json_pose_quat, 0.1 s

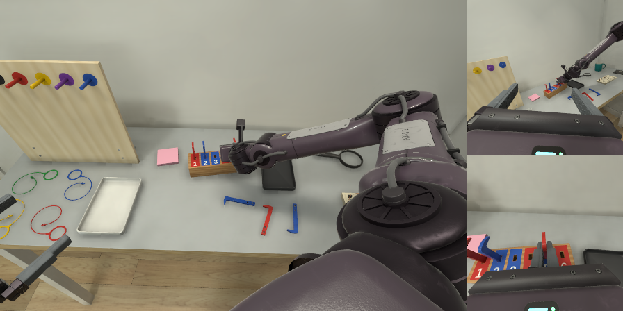R 561 -481 79, 66 -46 -59, -57 -82 0, 6. L 473 40 327, 33 -94 -7, -92 -31 -24, 110. Camera 113 -56 689, 50 -47 -73, -68 -73 0
{"right": {"position": [0.561, -0.481, 0.079], "rotation": [0.137, 0.851, -0.265, 0.432], "gripper": 0.006}, "left": {"position": [0.473, 0.040, 0.327], "rotation": [0.324, 0.542, -0.493, 0.599], "gripper": 0.110}}

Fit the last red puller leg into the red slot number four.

{"right": {"position": [0.561, -0.482, 0.085], "rotation": [0.138, 0.851, -0.265, 0.432], "gripper": 0.000}, "left": {"rotation": [0.324, 0.541, -0.492, 0.600]}}
